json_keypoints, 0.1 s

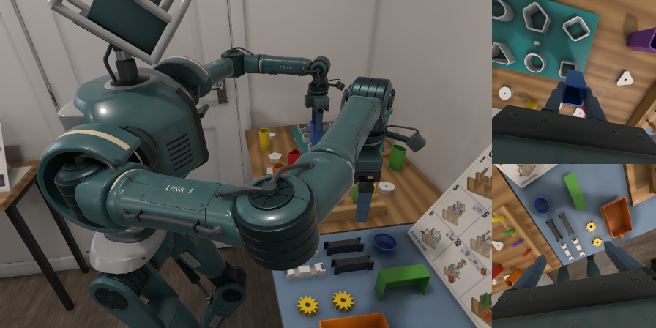R 483 -68 251, 0 0 -100, 0 -100 0, 110. L 438 475 148, -1 0 -100, 23 -97 0, 36. Base. Camera 359 -596 660, -15 83 -53, 99 13 -7
{"right": {"points": [483.3, -67.9, 370.6, 483.4, -2.8, 250.6, 483.3, -132.8, 250.6]}, "left": {"points": [438.9, 475.1, 268.3, 444.2, 447.6, 148.3, 431.5, 502.6, 148.4]}, "base": [0.0, 0.0, 0.000]}

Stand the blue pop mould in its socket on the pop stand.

{"right": {"points": [483.4, -67.8, 370.5, 483.5, -2.8, 250.5, 483.5, -132.8, 250.5]}, "left": {"points": [436.2, 490.2, 256.3, 437.9, 480.7, 136.3, 433.2, 500.7, 136.4]}}
